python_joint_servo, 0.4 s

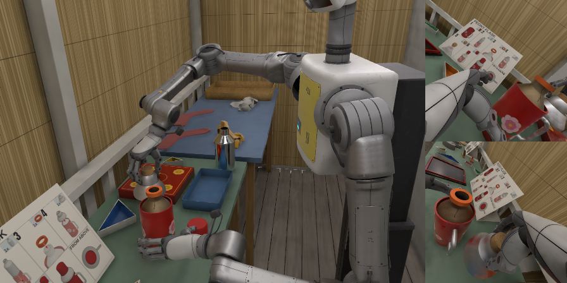R joints 79 58 -90 97 -106 36 -152, 626 -122 200, -1 0 -100, 79 61 -1, 54, tips 13 15 134, 26 85 135, 7 85 135, -11 46 60. L joints -7 19 -15 108 -143 21 -122, 541 84 117, 43 -85 -31, -89 -46 0, 104, tips 6 32 120, 25 -134 121, 7 -134 121, -11 -134 117. Torso joints 778. Base. Camera 366 926 773, 3 -92 -39, -100 -1 -4
right.servo_j([1.386, 1.011, -1.564, 1.695, -1.853, 0.628, -2.653])
right.gripper.move(0.054)
right.move_thumb(0.013, 0.015, 0.134)
right.move_index(0.026, 0.085, 0.135)
right.move_middle(0.007, 0.085, 0.135)
right.move_ring(-0.011, 0.046, 0.060)
left.servo_j([-0.121, 0.337, -0.256, 1.877, -2.491, 0.365, -2.128])
left.gripper.move(0.104)
left.move_thumb(0.006, 0.032, 0.120)
left.move_index(0.025, -0.134, 0.121)
left.move_middle(0.007, -0.134, 0.121)
left.move_ring(-0.011, -0.134, 0.117)
torso.move(0.778)
base.move(0.000, 0.000, 0.000)

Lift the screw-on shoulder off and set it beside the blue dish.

right.servo_j([1.237, 0.917, -1.556, 1.628, -2.166, 0.608, -2.383])
right.gripper.move(0.039)
right.move_thumb(0.013, 0.052, 0.124)
right.move_index(0.024, 0.066, 0.132)
right.move_middle(0.006, 0.067, 0.130)
left.servo_j([-0.120, 0.338, -0.255, 1.879, -2.489, 0.366, -2.128])
left.move_middle(0.007, -0.135, 0.120)
left.move_ring(-0.011, -0.135, 0.116)
